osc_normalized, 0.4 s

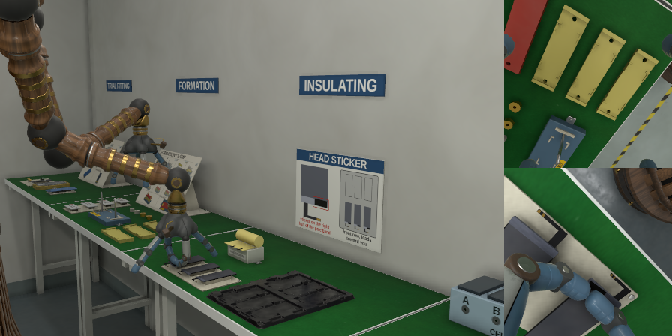R 512 -27 17, -2 5 -100, -27 96 5, 2, tips 0 -11 160, 144 0 159, 0 10 160, -143 0 160. L 478 470 221, 0 0 -100, 0 -100 0, 195, tips 0 110 179, 110 0 179, 0 -110 179, -110 0 179. Camera 168 -1693 591, 34 93 -15, 94 -34 0

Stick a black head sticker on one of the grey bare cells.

[0.008, -0.017, 0.025, -0.148, 0.015, -0.003, 0.95, 0.000, -0.030, 0.015, 0.029, 0.000, -0.025, 0.000, 0.040, 0.018, -0.027, 0.000, -0.018, 0.002, 0.002, -0.002, 0.000, 0.000, 0.000, -1.00, 0.000, 0.000, 0.000, 0.000, 0.000, 0.000, 0.000, 0.000, 0.000, 0.000, 0.000, 0.000]
